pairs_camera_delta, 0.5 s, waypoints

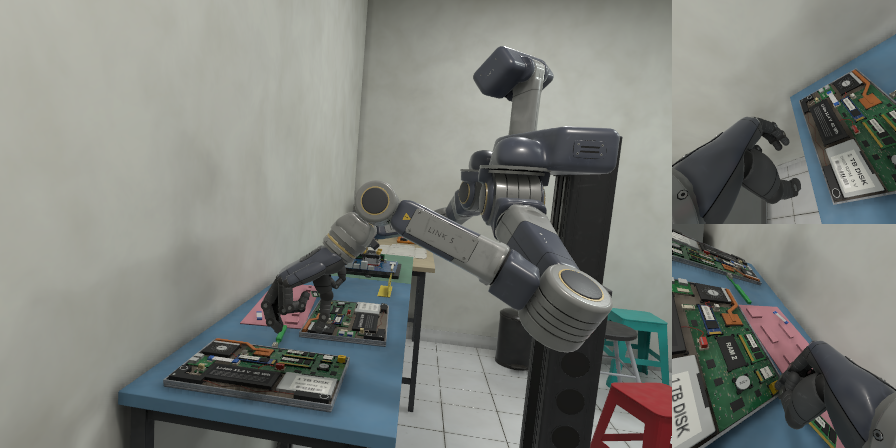R -24 213 1397, -14 99 -7, -85 -16 -50, 0, tips 21 44 80, 18 45 124, 6 43 74, -10 40 66, -22 39 59. L -61 165 751, -7 99 11, 100 6 3, 52, tips 15 -13 124, 24 -80 125, 7 -80 125, -10 -40 66, -22 -39 60. Base. Camera 404, 7 -99 -11

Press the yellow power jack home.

R: position x=+3 y=+12 z=+2 rotation rx=+0.5 ry=-0.1 rz=-1.2 thumb thumb_x=+1 thumb_y=+0 thumb_z=+0 index index_x=-2 index_y=+6 index_z=+1 middle middle_x=+0 middle_y=+0 middle_z=+0 ring ring_x=+0 ring_y=+0 ring_z=+1 little little_x=+0 little_y=+0 little_z=+0 | L: position x=-1 y=+0 z=+1 rotation rx=+0.0 ry=+0.0 rz=-0.1 grip=+1 thumb thumb_x=+0 thumb_y=+1 thumb_z=+0 ring ring_x=+0 ring_y=+0 ring_z=+0 little little_x=+0 little_y=-1 little_z=+0 | base forward=+0 left=+0 turn_left=+0.0
